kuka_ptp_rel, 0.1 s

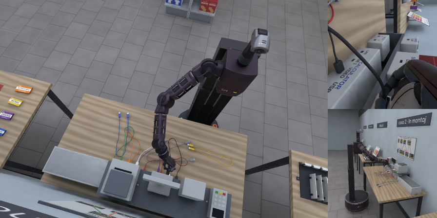R joints 40 43 -49 61 109 -38 -126, 608 -246 961, 71 -2 -70, 2 100 0, 0, tips 16 32 89, 16 46 90, 5 37 56, -8 35 50, -18 34 45. Torso joints 831. Base. Camera 792 -308 2210, -43 -4 -90, -22 97 6

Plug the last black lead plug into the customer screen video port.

PTP_REL {A1 0.51, A2 -0.71, A3 0.17, A4 -1.42, A5 0.13, A6 -0.53, A7 -0.73}
